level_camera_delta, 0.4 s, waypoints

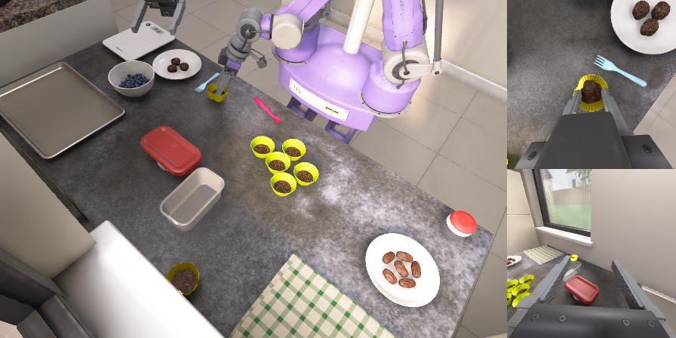R -209 427 706, -8 12 -99, -99 6 9, 80. L -68 685 807, -37 93 0, -1 0 100, 38. Camera 1480, 5 81 58, 100 -7 0

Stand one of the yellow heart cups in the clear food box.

R500500500 L498470463501491501504
